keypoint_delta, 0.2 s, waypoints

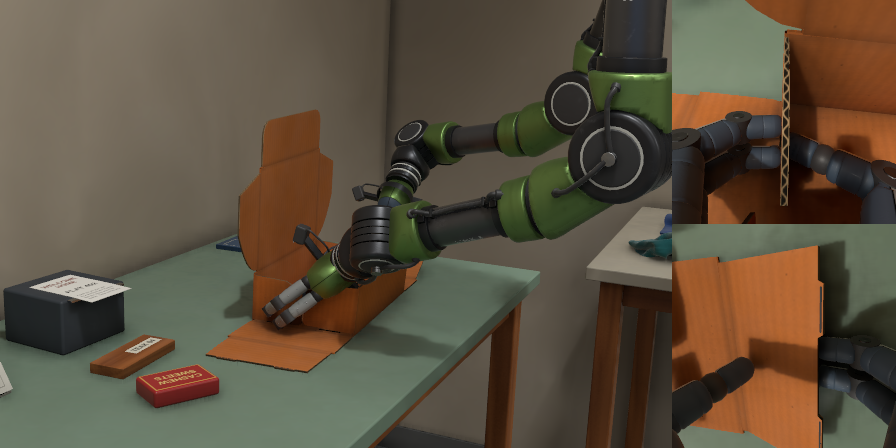R 90 446 1649, -22 97 -14, 32 20 93, 42, tips 0 -30 130, 12 29 130, -12 29 131. L -78 442 1327, -73 65 22, 32 4 95, 0, tips 0 7 127, 12 -8 132, -12 -8 128. Base. Camera 455, 1 22 98, 100 -3 0

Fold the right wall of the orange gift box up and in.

R487464473505501503503500494t500499499i500499500m500500500 L500506500501500501501500501t500491495i500509494m500509498 B499500500
